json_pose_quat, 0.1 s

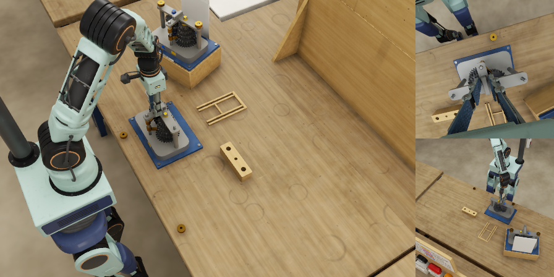R 359 177 171, -1 0 -100, 0 100 0, 24. Base. Camera 46 -723 1301, 29 50 -81, 87 -50 0
{"arm": {"position": [0.359, 0.177, 0.171], "rotation": [0.003, 0.002, -1.000, 0.002], "gripper": 0.024}, "base": [0.000, 0.000, 0.000]}

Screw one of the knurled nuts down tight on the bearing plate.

{"arm": {"position": [0.358, 0.175, 0.178], "rotation": [0.002, -0.005, -1.000, 0.002]}}
